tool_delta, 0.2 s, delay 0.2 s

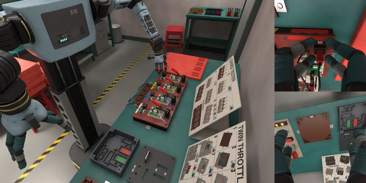R -275 368 251, 0 100 0, 59 0 81, 112, tips 19 -66 131, 19 66 131, -19 66 131, -19 -66 131. L 150 640 990, 21 97 -13, 43 3 90, 18, tips 18 17 131, 19 -17 131, -19 -17 131, -19 17 131. Base. Camera 707, -3 64 77, 100 5 0

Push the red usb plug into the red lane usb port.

R500500500 L495498481497520502501t500500500i500500500m500500500r500500500 B500500500
